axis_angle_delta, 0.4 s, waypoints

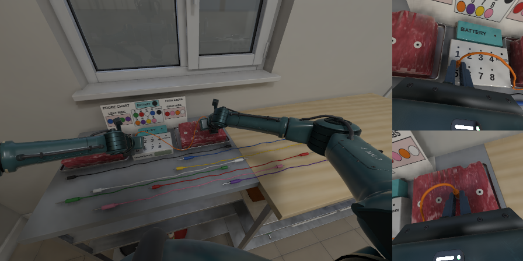R 653 -215 75, 70 -1 -72, -1 -100 0, 11. L 620 125 63, 69 -6 -72, -9 -100 0, 11. Base. Head -14 39. Camera 113 -21 514, 75 -19 -63, -25 -97 0

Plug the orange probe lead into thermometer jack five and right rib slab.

right position: -0.1 -0.1 0.1; rotation: 0.45 0.60 0.66 0.1; gripper: 2.5
left position: 0.0 0.0 -0.2; gripper: 0.0
base: 0.0 0.0 0.0
